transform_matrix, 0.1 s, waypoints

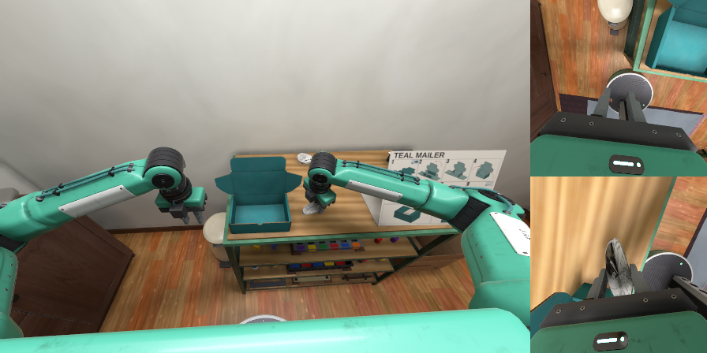R 517 -216 117, 8 -15 -99, -90 -43 0, 41. L 430 197 196, 1 0 -100, -1 -100 0, 30. Base. Camera 137 -4 662, 71 -3 -71, -5 -100 0
right matrix: 0.428 -0.901 0.077 0.517 -0.888 -0.434 -0.149 -0.216 0.167 -0.005 -0.986 0.117; gripper: 0.041
left matrix: 1.000 -0.009 0.007 0.430 -0.009 -1.000 0.000 0.197 0.007 0.000 -1.000 0.196; gripper: 0.030
base: 0.000 0.000 0.000

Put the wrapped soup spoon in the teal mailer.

right matrix: 0.648 -0.754 0.112 0.528 -0.743 -0.657 -0.126 -0.091 0.169 -0.002 -0.986 0.140; gripper: 0.039
left matrix: 1.000 -0.009 0.007 0.430 -0.009 -1.000 0.000 0.196 0.007 0.000 -1.000 0.196
